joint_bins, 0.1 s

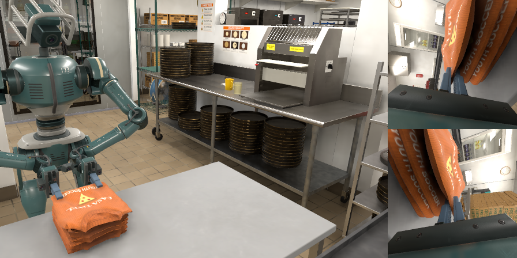R joints 52 32 -102 103 -32 -75 17, 512 -85 88, 97 8 -24, 24 2 97, 7. L joints 58 20 -112 99 -22 -92 24, 497 60 85, 97 8 -24, -24 -2 -97, 7. Torso joints 453. Base. Camera 1559 -230 675, -78 53 -32, 55 83 2

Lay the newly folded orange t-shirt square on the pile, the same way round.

127 128 128 128 127 128 129 10 128 128 128 128 128 128 128 11 128 128 128 128
